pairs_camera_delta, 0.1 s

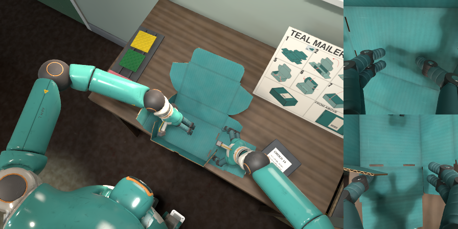R 182 110 985, -26 -13 96, 42 -91 -1, 90, tips 0 -55 145, 12 53 147, -12 53 147. L 42 49 1046, 42 39 82, -78 -29 55, 49, tips 0 33 145, 12 -33 146, -12 -33 147. Base. Camera 1042, -8 -31 -95

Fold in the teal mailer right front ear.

R: position x=-25 y=-6 z=+12 grip=-1 thumb thumb_x=+0 thumb_y=+0 thumb_z=+0 index index_x=+0 index_y=+0 index_z=+0 middle middle_x=+0 middle_y=+1 middle_z=+0 | L: position x=+0 y=+3 z=+11 rotation rx=-0.6 ry=+0.7 rz=-0.1 grip=+13 thumb thumb_x=+0 thumb_y=+13 thumb_z=+2 index index_x=+0 index_y=+0 index_z=+0 middle middle_x=+0 middle_y=+0 middle_z=+0 | base forward=+0 left=+0 turn_left=+0.0
